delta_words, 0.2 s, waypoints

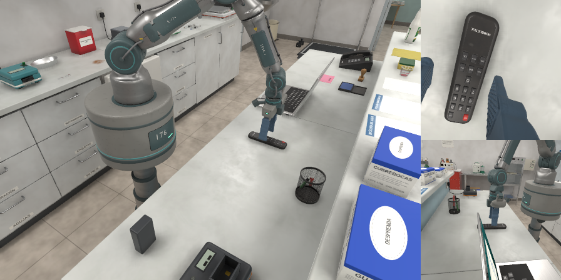R 263 665 990, 5 99 9, 53 -11 84, 69. Camera 1613, 0 59 81, 100 0 0

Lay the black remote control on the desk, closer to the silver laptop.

R right 5 down 15 near 1 cw 1
